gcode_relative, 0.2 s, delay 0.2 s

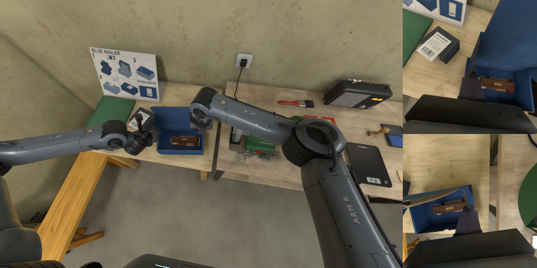R 544 62 199, 30 5 -95, 17 -99 0, 2. L 492 294 182, 62 9 -78, 14 -99 0, 2. Base. Camera 220 10 831, 41 7 -91, 16 -99 0

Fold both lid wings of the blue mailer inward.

T1 G91 G1 X-6.2 Y-0.3 Z-5.8 A0.4 B-3.3 C0.1 S0.5
T2 G91 G1 X-4.4 Y-1.6 Z-7.0 A0.7 B-3.3 C0.3 S0.2
